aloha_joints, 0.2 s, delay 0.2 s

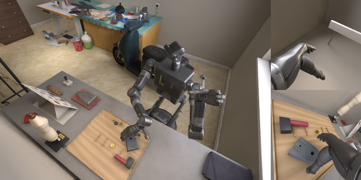R joints 73 -9 -65 62 19 -102 86, 589 58 67, 0 0 -100, 85 -53 0, 96, tips 15 -20 118, 21 114 119, 4 115 120, -13 115 117, -28 112 97. L joints 70 31 -1 131 -3 -64 90, 412 313 663, 84 -32 44, 0 -81 -58, 96, tips 15 12 123, 21 -106 124, 4 -106 125, -13 -107 122, -28 -104 102. Torso joints 245. Base. Camera 896 348 1088, -51 -44 -74, -68 73 3
[1.225, 0.542, -0.010, 2.294, -0.050, -1.124, 1.578, 1.00, 0.015, 0.012, 0.123, 0.021, -0.106, 0.124, 0.004, -0.106, 0.125, -0.013, -0.107, 0.122, -0.028, -0.104, 0.102, 1.270, -0.151, -1.137, 1.076, 0.327, -1.782, 1.493, 1.00, 0.015, -0.020, 0.118, 0.021, 0.114, 0.119, 0.004, 0.115, 0.120, -0.013, 0.115, 0.117, -0.028, 0.112, 0.097, 0.245, 0.000, 0.000, 0.000]

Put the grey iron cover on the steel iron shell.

[1.229, 0.542, -0.010, 2.293, -0.048, -1.125, 1.578, 1.00, 0.015, 0.012, 0.123, 0.021, -0.106, 0.124, 0.004, -0.106, 0.125, -0.013, -0.107, 0.122, -0.028, -0.104, 0.102, 1.282, -0.165, -1.173, 1.041, 0.356, -1.759, 1.523, 1.00, 0.015, -0.021, 0.118, 0.021, 0.115, 0.119, 0.004, 0.114, 0.120, -0.013, 0.115, 0.117, -0.029, 0.113, 0.096, 0.244, 0.000, 0.000, -0.001]
